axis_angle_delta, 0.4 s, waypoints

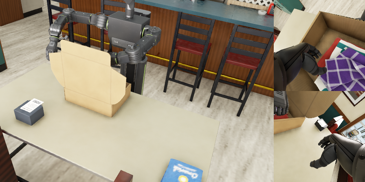R 438 -388 188, 0 1 -100, 97 25 0, 59, tips 13 4 105, 17 75 105, 3 75 106, -10 75 103, -23 76 91. L 476 -81 85, 11 39 -91, 25 88 40, 40, tips 12 -13 104, 18 -66 105, 3 -65 105, -11 -66 102, -23 -68 92. Base. Camera 1625 702 1031, -77 -28 -58, -41 91 9

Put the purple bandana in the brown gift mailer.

right position: 0.0 0.0 0.0; gripper: 5.8; thumb: 0.0 0.0 0.0; index: 0.0 0.0 0.0; middle: 0.0 0.0 0.0; ring: 0.0 0.0 0.0; little: 0.0 0.0 0.0
left position: -0.1 0.7 -3.5; rotation: 0.85 -0.21 0.49 11.5; gripper: 4.0; thumb: 0.0 -0.1 0.0; index: 0.0 0.0 0.0; middle: 0.0 0.0 0.0; ring: 0.0 0.0 0.0; little: 0.0 0.1 0.0
base: 0.0 0.0 0.0
